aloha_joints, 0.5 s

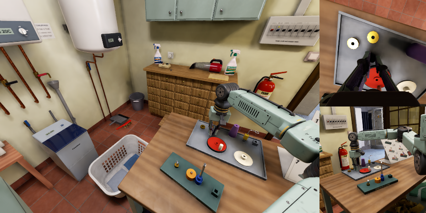R joints 44 104 -90 90 104 -89 29, 779 16 871, 0 0 -100, 28 -96 0, 12. Torso joints 607. Base. Camera 234 43 1354, 72 40 -57, 49 -87 0
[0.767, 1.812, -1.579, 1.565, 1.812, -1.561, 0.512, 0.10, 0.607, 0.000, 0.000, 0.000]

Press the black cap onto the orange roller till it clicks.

[0.916, 1.868, -1.458, 1.869, 1.884, -1.588, 0.497, 0.05, 0.608, 0.000, 0.000, 0.000]
